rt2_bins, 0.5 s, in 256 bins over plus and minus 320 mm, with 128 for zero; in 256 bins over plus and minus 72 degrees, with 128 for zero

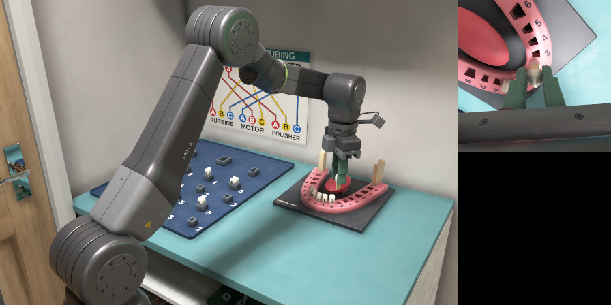R 669 -157 104, -1 0 -100, -69 -73 0, 18. Base. Camera -256 -512 595, 73 55 -40, 59 -81 -4

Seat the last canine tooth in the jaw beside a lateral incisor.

0 129 126 126 128 128 128 255 128 128 128
